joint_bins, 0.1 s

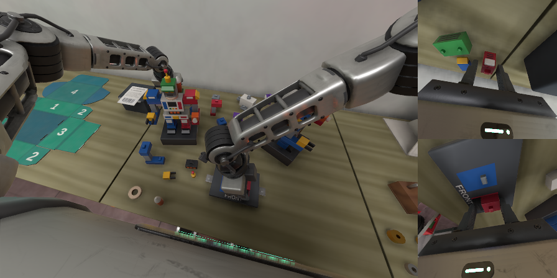R joints 99 0 -123 114 -85 79 22, 265 -62 31, -1 -42 -91, 100 -4 1, 51. L joints 93 34 -122 63 -88 44 -143, 638 292 37, 41 3 -91, -6 100 0, 41. Torso joints 369. Base. Head 12 54. Camera 110 15 453, 58 12 -81, 21 -98 0

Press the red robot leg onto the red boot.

126 127 126 126 126 127 128 95 127 127 128 127 128 128 128 2 128 128 128 128 128 128
